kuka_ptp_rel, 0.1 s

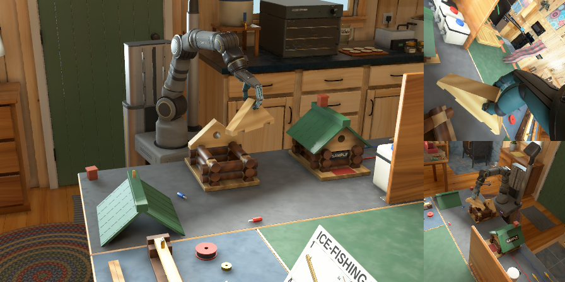R joints -33 10 -34 76 16 60 -17, 550 74 1101, 0 0 -100, 97 24 0, 28, tips 13 19 105, 17 59 106, 4 60 105. Torso joints 453. Base. Camera 1862 -817 1573, -81 46 -35, 49 87 0

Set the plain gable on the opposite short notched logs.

PTP_REL {A1 -1.26, A2 -3.23, A3 0.24, A4 5.81, A5 -6.21, A6 -2.88, A7 7.43}
GRIP(13.1)
